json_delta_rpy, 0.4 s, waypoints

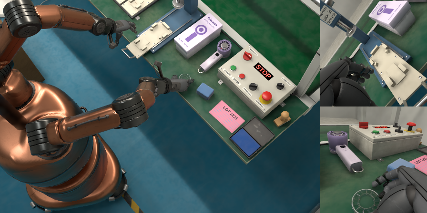R 606 -222 15, 56 36 -74, 56 -83 2, 40, tips 13 3 105, 13 75 106, 5 37 63, -8 34 55. L 518 45 110, 0 0 -100, -100 0 0, 81, tips 13 10 103, 18 -89 104, 3 -89 105, -11 -90 102. Camera 112 -803 1513, 21 34 -92, 77 -64 -6

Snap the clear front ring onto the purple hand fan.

{"right": {"position": {"x": 0.5, "y": -0.2, "z": -2.9}, "grip": 0.49, "thumb": {"thumb_x": 0.0, "thumb_y": 0.6, "thumb_z": 0.2}, "index": {"index_x": -0.1, "index_y": 0.2, "index_z": 0.0}, "middle": {"middle_x": 0.0, "middle_y": 0.0, "middle_z": 0.1}, "ring": {"ring_x": 0.0, "ring_y": 0.0, "ring_z": -0.1}}}
